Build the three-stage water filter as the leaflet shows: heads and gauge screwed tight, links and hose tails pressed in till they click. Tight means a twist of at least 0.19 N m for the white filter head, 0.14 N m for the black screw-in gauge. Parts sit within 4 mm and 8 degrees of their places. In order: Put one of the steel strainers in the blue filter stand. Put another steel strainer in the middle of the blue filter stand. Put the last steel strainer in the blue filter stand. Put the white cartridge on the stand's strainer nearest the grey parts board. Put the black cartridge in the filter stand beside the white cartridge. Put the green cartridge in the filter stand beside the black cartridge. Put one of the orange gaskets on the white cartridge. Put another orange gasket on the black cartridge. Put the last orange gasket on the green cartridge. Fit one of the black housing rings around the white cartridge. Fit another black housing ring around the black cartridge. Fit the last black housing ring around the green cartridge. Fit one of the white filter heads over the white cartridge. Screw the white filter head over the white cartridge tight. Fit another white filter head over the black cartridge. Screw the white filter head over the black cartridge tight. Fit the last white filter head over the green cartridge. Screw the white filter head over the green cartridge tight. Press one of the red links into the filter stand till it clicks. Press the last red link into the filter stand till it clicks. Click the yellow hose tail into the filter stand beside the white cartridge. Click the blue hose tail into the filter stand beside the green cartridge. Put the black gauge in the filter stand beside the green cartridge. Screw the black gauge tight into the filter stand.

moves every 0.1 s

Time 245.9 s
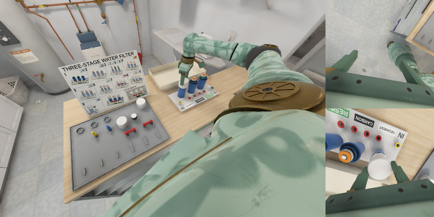C553 R533610387501600495453496412058e583548338 L366563201500600500573500568110e393537140 E457552

R500500500500500500490
R500500500500504500490
R500500500500522499490
R500500500500543498500
R500500500500553498500
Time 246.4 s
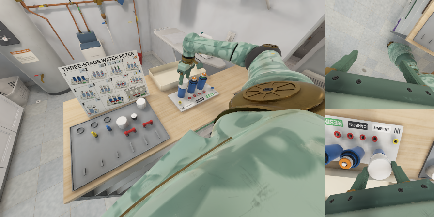C553 R532611387500600495428497431058e583548338 L366563201500600500573500568110e393538140 E457552

R500500500500554497500
R500500500500554496500
R500500500500554496500
R500499500500554496500
R500499499500555496500
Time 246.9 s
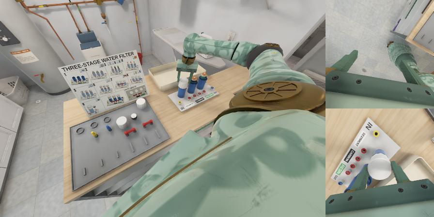C553 R532611387498600495403500523058e583547338 L366563201500600500573500568110e393538140 E457552

R500499499499555495500
R500499499499554495500
R500499499498554496500
R500499499498555496500
R500499499497555496500
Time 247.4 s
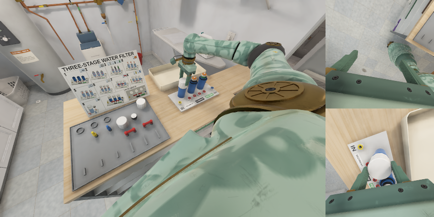C553 R532611387499600498467502595057e584546338 L366563201500600500573500568110e393537140 E457552

R500499499497554497500e496497503
R500499499497554498500
R500499499497555498500
R500499499497555498500
R500499499498555499500
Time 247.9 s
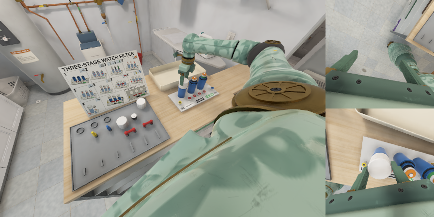C553 R533611387501600497562502579057e583545338 L366563201500600500573500568110e393537140 E457552

R500499499498554499500
R500499499498554498500
R500499499499554498500
R500499499500555498500
R500498499500555497500
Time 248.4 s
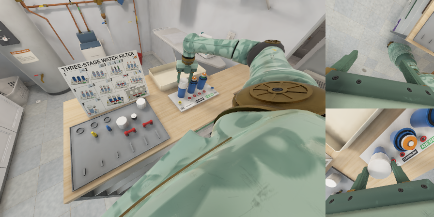C553 R532611387499600495600500490057e583545338 L366563201500600500573500568110e393537140 E457552

R500498499499554496500
R500498499499554496500
R500499499499555496500
R500499499499555496500
R500499499498551496500
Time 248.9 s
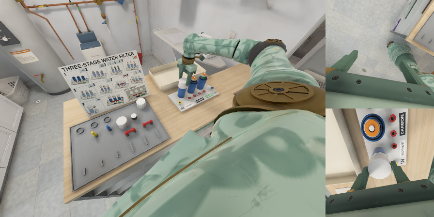C553 R532611387499600497546498411057e583544338 L366563201500600500573500568110e393538140 E457552

R500499499498532497500
R500499499498512498500
hold
hold
R500499499498500500517
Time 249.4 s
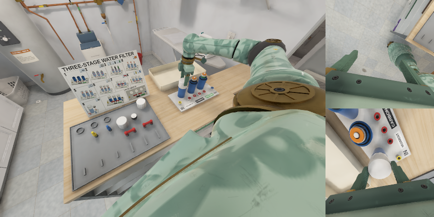C553 R532611387500600497518497402057e583544338 L366563201500600500573500568110e393537140 E457552

hold
hold
hold
R501500500499496500500
R500500500500478500500
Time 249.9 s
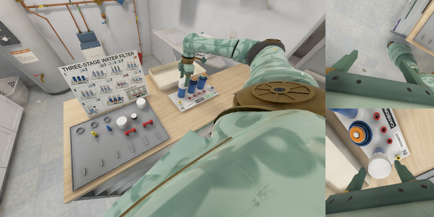C553 R533611387500600495520495402074e583545338 L366563201500600500573500568110e393538140 E457552

R500500500500459501500
R500499499500449502500
R501499500500447503500e501497500
R501500500500446502500
R500499500500446502500
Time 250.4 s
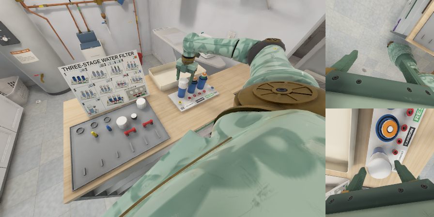C553 R533610387501600495588497453074e583544339 L366563201500600500573500568110e393537140 E457552

R500500499500446502500
R500500499500447503500
R500499500500447503500
R501500500500447502500
R500500500501447502500
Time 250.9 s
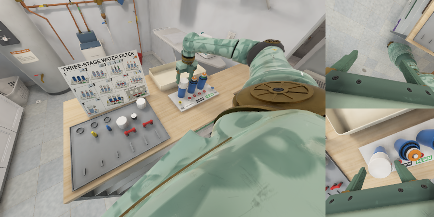C553 R533610387500600495588502547074e583545338 L366563201500600500573500568110e393537140 E457552

R500500500501447502500
R500499500500447502500
R501500500500446502500
R500500500500446502500
R500499500500447502500
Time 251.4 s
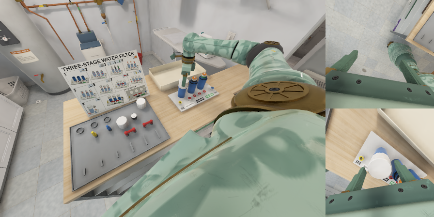C553 R533610387501600495510505599074e583546338 L366563201500600500573500568110e393537140 E457552

R500499500500447503500
R501500500501447503500
R501500499501447502500
R500499499501450502500e501497500
R500500500500468501500
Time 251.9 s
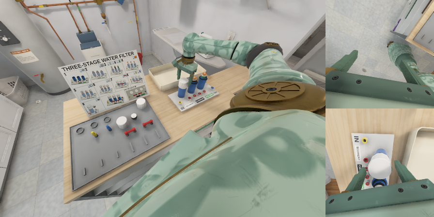C553 R532610386501600495424503565074e583546338 L366563201500600500573500568110e393537140 E457552

hold
hold
R500499499500500500460
R500499499500500500460
R500499500500500500460
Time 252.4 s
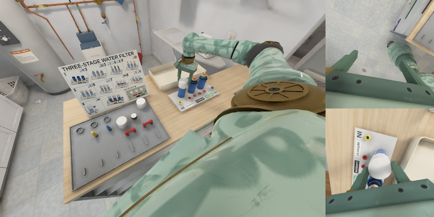C553 R533610387501600495417503556057e583546338 L366563201500600500573500568110e393537140 E457552

R500500500500501500490
R500500500500504500490
R501500500500520499490
R500500500500537499500
R501500500500546498500
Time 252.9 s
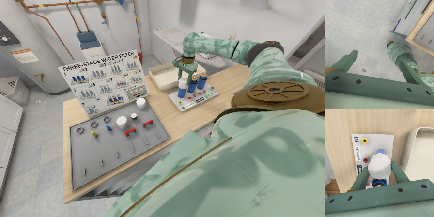C553 R532610387500600495436503577057e583546338 L366563201500600500573500568110e393537140 E457552

R501500500499548497500
R501500500499548497500
R501499500498548497500
R501499499498548497500
R501499499498548497500
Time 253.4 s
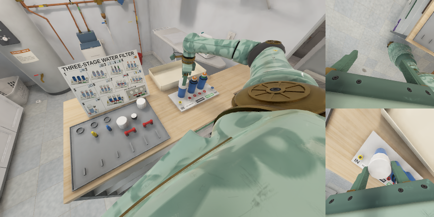C553 R533610387500600497519503598057e583545338 L366563200500600500573500568110e393537140 E457552

R501499499498547498500
R501499499499548498500
R500499499499548498500
R500499499499545498500
R500499499499529499500
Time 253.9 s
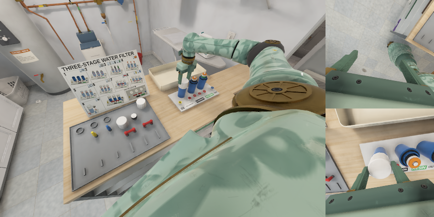C553 R532610387500600496586502550057e583545338 L366563200500600500573500568110e393537140 E457552

R500499499500512499500
hold
hold
R500499499500502499517
hold
hold
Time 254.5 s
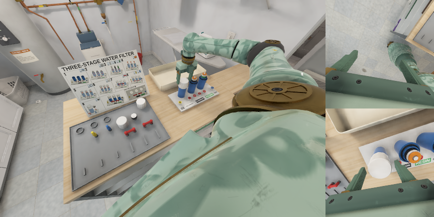C553 R533610387500600496591501542074e583545338 L366563201500600500573500568110e393537140 E457552

hold
hold
hold
R501487499
R499477498
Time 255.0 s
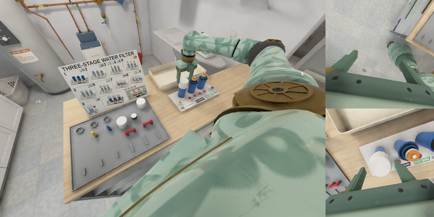C553 R533607387501600496591501541074e583545338 L366563200500600500573500568110e393537140 E457552

R488476492500498500500
R476483485500495500500
R465490478500492500500
R458495474500490500500
R456499472500488500500e480503510
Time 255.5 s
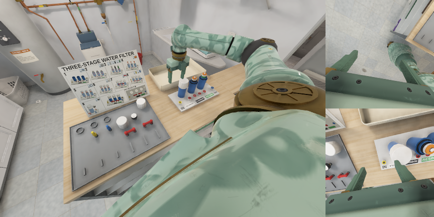C553 R516601377501600496585501553074e579545341 L366563201500600500573500568110e393537140 E457552

R456502471500487501500
R455503472500488501500
R456505472500488500500
R455505472500488500500
R456506472500488501500
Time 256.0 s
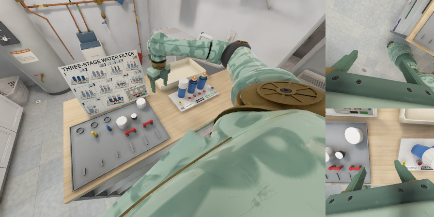C553 R493603362502600497571501570074e564549346 L366563201500600500573500568110e393537140 E457552

R456507472501487501500
R456508472501487501500
R456509472500488501500
R456510472500488501500
R457511472500488501500
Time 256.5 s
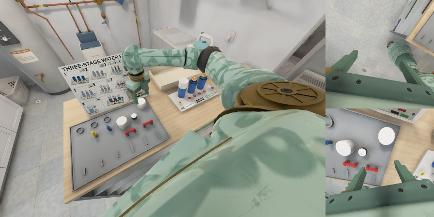C553 R469608348502600499553500585074e543554349 L366563201500600500573500568110e393537140 E457552

R457513473500488501500
R458515473500488502500
R458517473501488502500
R460521475501488501500
R463525476500489501500
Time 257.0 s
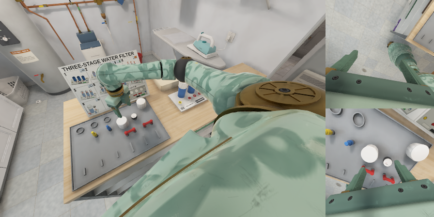C553 R447618334501600499533500594074e520561344 L366563201500600500573500568110e393537140 E457552

R473527482500491501500
R483526489501495501500
R493517496501498501500
R499506499500499501500
R501500501
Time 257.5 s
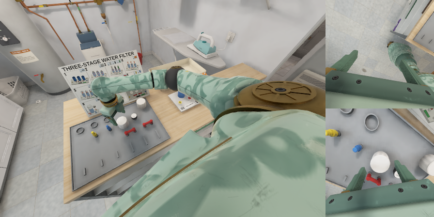C553 R440626330500600500526500597074e512567338 L366563201500600500573500568110e393537140 E457552

hold
hold
hold
R502511500
R503522499e504516494
R502526499
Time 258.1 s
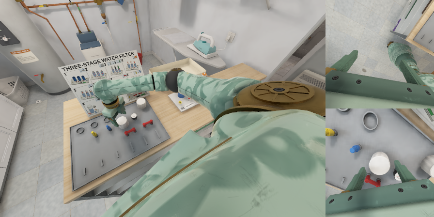C553 R441631330500600500526500597074e513570337 L366563201500600500573500568110e393537140 E457552

R501522500
R500515500501500501500
R500508499
R500503499
hold
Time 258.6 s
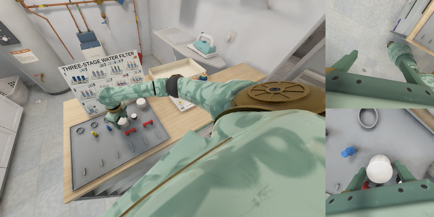C553 R441638330500600500526500597074e513574335 L366563201500600500573500568110e393537140 E457552

hold
R501499500500500500460
R501499500500500500460
R500500500500500500460
R500500500500500500490
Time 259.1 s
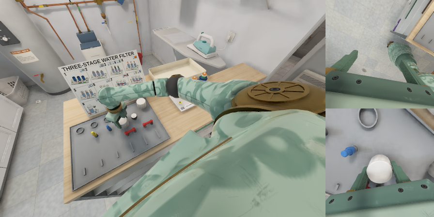C553 R441638330500600500526500597058e513574335 L366563201500600500573500568110e393537140 E457552

R500500500500500500490
R500500500500500500490
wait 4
R500494500
R501486500
R502472501500498500500
R504460502500494500500
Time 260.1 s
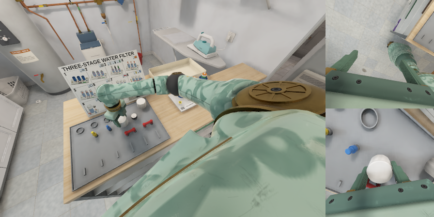C553 R441632330499600501525500597058e514571337 L366563201500600500573500568110e393537140 E457552

R508451505500489500500
R513447507500485500500
R520447511500483499500
R525450515500483499500
R531455519500483499500
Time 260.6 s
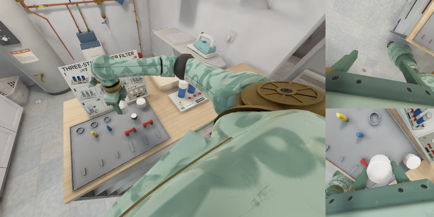C553 R449606335499600501500499600058e521557345 L366563201500600500573500568110e393537140 E457552

R536459522500483499500
R540464524500483499500
R543469526500483499500
R545474528500483499500e542490504
R547479529500483499500
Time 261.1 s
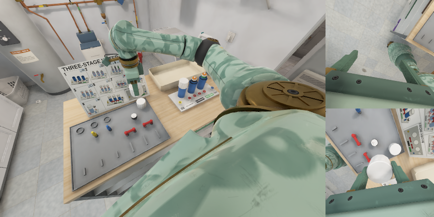C553 R470588347499600500470500595058e541548350 L366563201500600500573500568110e393537140 E457552

R548484530501482499500
R549487530501483499500
R550490530500483499500
R550492530500483499500
R550496531501483499500
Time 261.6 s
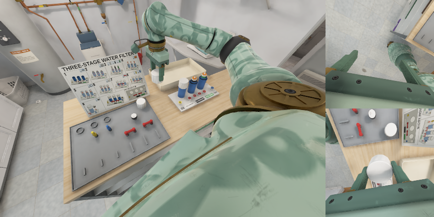C553 R495582363499600500441500581058e564545347 L366563201500600500573500568110e393537140 E457552

R550498531501483500500
R550501531501483500500
R549503530501483499500
R549505530501483499500
R548508530501483500500
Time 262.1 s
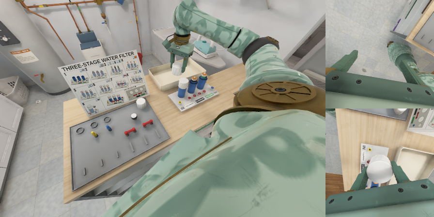C553 R521583379500600500419500559058e580543340 L366563201500600500573500568110e393537140 E457552

R548511530501483500500
R548514530501483499500
R546519529501484499500
R542523527501484500500
R533527520501488500500
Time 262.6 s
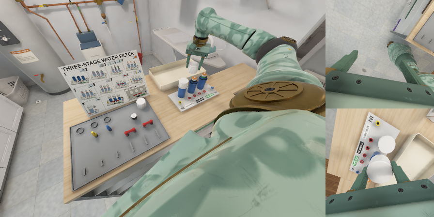C553 R546591394499600499405500532058e588542335 L366563201500600500573500568110e393537140 E457552

R522527513501493499500
R510517506
R502506502
hold
hold
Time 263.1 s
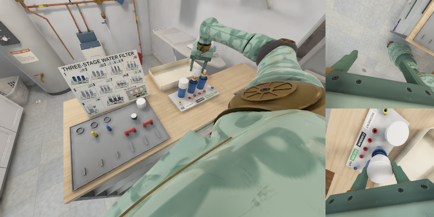C553 R552599398500600500404500526058e588543335 L366563201500600500573500568110e393537140 E457552

hold
hold
R500511499499500500500
R500523498498500499500
R500527498
R500523500
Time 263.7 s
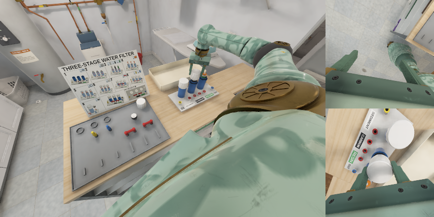C553 R551606397501600498404502526058e587545336 L366563201500600500573500568110e393537140 E457552

R501517500
R500512499
R500506499
hold
hold
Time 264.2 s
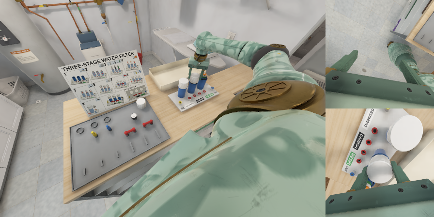C553 R552612397501600498404502526058e586547336 L366563201500600500573500568110e393537140 E457552

R499501500500523500500
R499501500500545500500
R500501500500555500500
R500501499500556499500
R500501499500557499500
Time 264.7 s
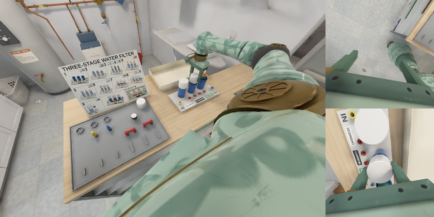C553 R552612397500600498454502589058e586547336 L366563201500600500573500568110e393537140 E457552

R500501499500557499500
R500501499499556498500
R500500499499556498500
R500500498499557498500
R500500498499557498500
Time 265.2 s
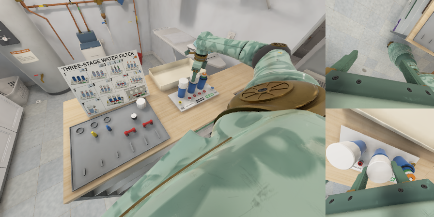C553 R551612397500600499552501585058e587546335 L366563200500600500573500568110e393537139 E457552

R500500498499556498500
R500500498499556499500
R500500498498556499500
R500500497498556499500
R499500497498556499500
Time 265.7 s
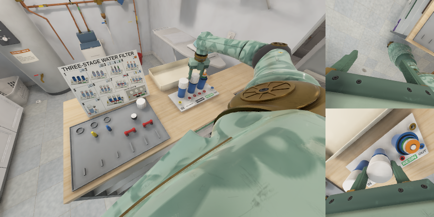C553 R552612397500600499600500500058e587546335 L366563200500600500573500568110e393537140 E457552

R499500497498556499500
R499500497498556499500
R499499497498556499500
R499499497498557499500
R498499497498557499500
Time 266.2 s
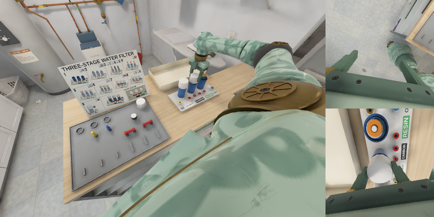C553 R552612397500600500551500414058e587545335 L366563200500600500573500568110e393537140 E457552

R498499498498556499500
R498499498498552499500
R498499498498533499500
R498499498498513499500
hold
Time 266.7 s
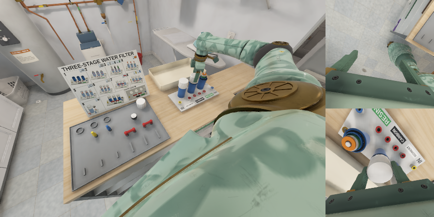C553 R552612397501600500494500400058e587545335 L366563201500600500573500568110e393537140 E457552

hold
R498499498497500500516
hold
hold
hold
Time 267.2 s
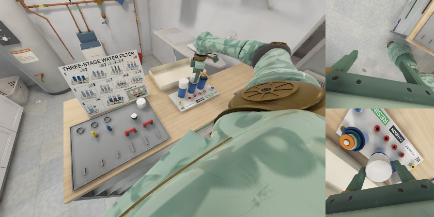C553 R552612397500600498493498400074e587546336 L366563201500600500573500568110e393537140 E457552

R501500500500496500500
R501500500500478500500
R500499500500458500500
R500499500500448501500
R500500499500446501500
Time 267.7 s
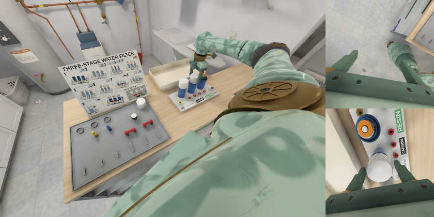C553 R552612397501600498552498414074e586546336 L366563201500600500573500568110e393537140 E457552

R501500499500445501500
R500499500500445501500
R500499500500446501500
R500500500500446501500e500498500
R500500500500446501500
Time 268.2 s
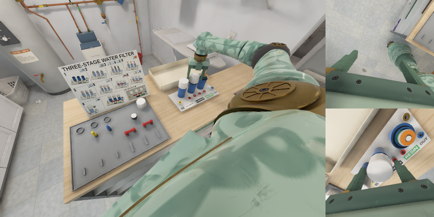C553 R552612397501600498600499497074e586546336 L366563201500600500573500568110e393537140 E457552

R500499500500446501500
R500500499500446500500
R500500500500446501500
R500500500500445501500
R501500500500445501500
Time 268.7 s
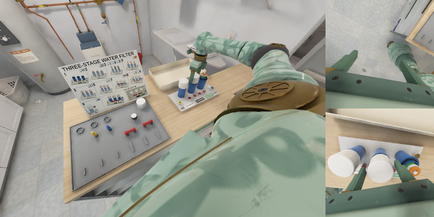C553 R551612397501600498557502582074e586547336 L366563201500600500573500568110e393537140 E457552

R501500499500446501500
R500499499500446501500
R500499500500446501500
R500500500501446501500
R501500500501446501500
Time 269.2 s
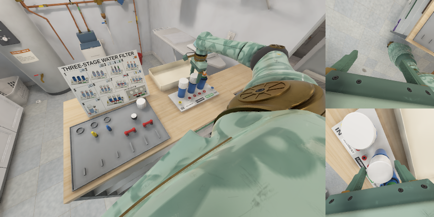C553 R551612397501600498462502592074e586547336 L366563201500600500573500568110e393537140 E457552

R501500500500446501500
R500499500500446501500
R500500500500446501500
R500499500501446501500
R500500500501446501500e501497500
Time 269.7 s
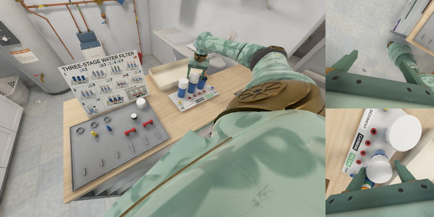C553 R551612397500600498402501519074e586548336 L366563201500600500573500568110e393537140 E457552

R501500500500445501500
R501499500500446501500
R500499499500446501500
R500499499500449501500
R500500500500468500500
